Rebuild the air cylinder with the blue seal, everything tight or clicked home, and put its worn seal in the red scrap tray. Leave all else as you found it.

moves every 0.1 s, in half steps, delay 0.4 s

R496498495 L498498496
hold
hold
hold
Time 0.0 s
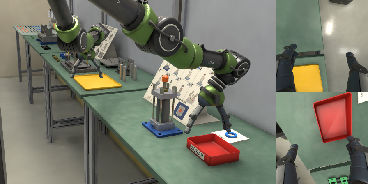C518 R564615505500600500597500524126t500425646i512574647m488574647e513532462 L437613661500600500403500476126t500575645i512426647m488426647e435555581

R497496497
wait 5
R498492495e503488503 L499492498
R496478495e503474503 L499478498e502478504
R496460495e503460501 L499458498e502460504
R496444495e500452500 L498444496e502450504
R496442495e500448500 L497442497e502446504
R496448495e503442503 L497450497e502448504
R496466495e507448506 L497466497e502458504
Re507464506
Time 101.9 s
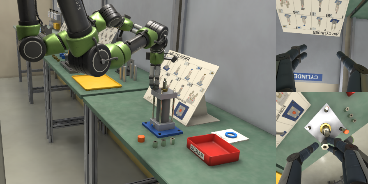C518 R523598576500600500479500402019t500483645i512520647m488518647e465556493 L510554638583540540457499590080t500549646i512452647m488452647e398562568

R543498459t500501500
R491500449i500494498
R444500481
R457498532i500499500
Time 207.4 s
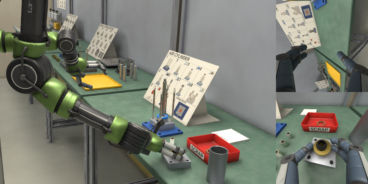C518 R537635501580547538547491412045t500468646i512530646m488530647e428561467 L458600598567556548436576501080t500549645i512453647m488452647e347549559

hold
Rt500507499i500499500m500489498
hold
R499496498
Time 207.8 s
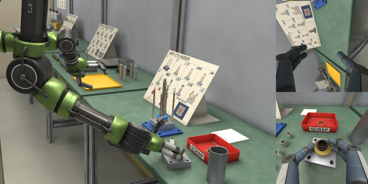C518 R537635501580547538547491412037t500472645i512523645m488530647e428561467 L458600598567556548436576501080t500549645i512453647m488452647e347549559

R499478498
R499456503
R500436515
R501422532
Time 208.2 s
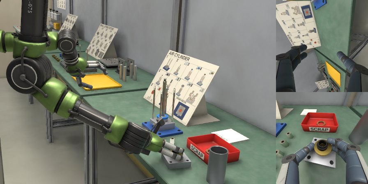C518 R537635501580547538547491412036t500472645i512521645m488530647e428561467 L458600598567556548436576501080t500549645i512453647m488452647e347549559

R498410551
R500402565
R498398575
R500396581
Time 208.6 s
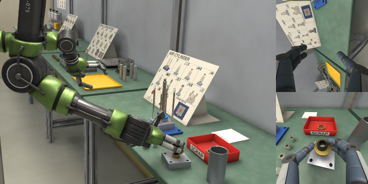C518 R537627502580547537547491412036t500473645i512521645m488530647e425561467 L458600598567556548436576501080t500549645i512453647m488452647e347549559

R498402586
R499408592
R497418602
R495428609
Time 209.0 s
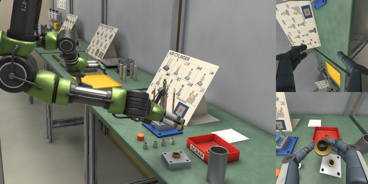C518 R538611513580548537547490412036t500473645i512521645m488530647e420559463 L458600598567556548436576501080t500549645i512453647m488452647e347549559

R493436614
R494440616
R492442617
R491446615
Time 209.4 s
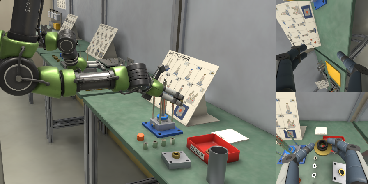C518 R538595530580547537546490412036t500473645i512521645m488530647e422560458 L458600598567556548436576501080t500549645i512453647m488452647e347549559

R485458605
R480472594
R473490582
R470502572
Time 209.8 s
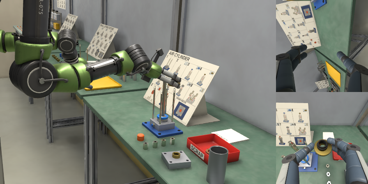C518 R537585550580547537546490412036t500473645i512521645m488530647e432561458 L458600598567556548436576501080t500549645i512453647m488452647e347549559

R473516553
R481526532
R491524515
hold
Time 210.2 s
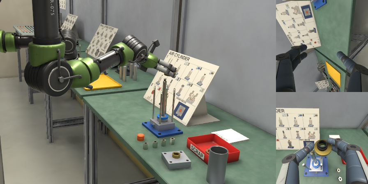C518 R534581567580547537546490412036t500473645i512521645m488530647e441562464 L458600598567556548436576501080t500549645i512453647m488452647e347549559

hold
hold
hold
R497498497
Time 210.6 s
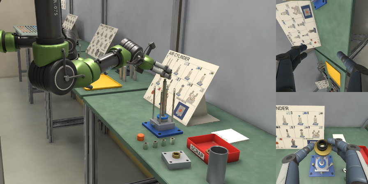C518 R531585573580547537547490412036t500473645i512521645m488530647e443562467 L458600598567556548436576501080t500549645i512453647m488452647e347549559

hold
hold
R499498498
hold
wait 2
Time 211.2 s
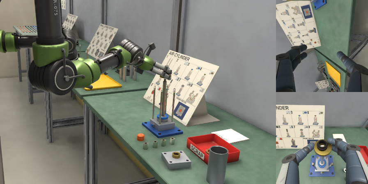C518 R531585573580547538547491412036t500473645i512521645m488530647e443562467 L458600598567556548436576501080t500549645i512453647m488452647e347549559

R497502499
R497506497
R497512497
R498518496
R499522498
R499524498500502500500
R499520498
R498518496
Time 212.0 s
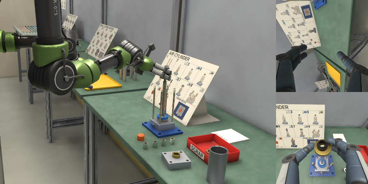C518 R531586573580547538547491412036t500473645i512521645m488530647e443562467 L458600598567556548436576501080t500549645i512453647m488452647e347549559

R497516497
R498516496
R497520499500502500500
R497526499500504500500
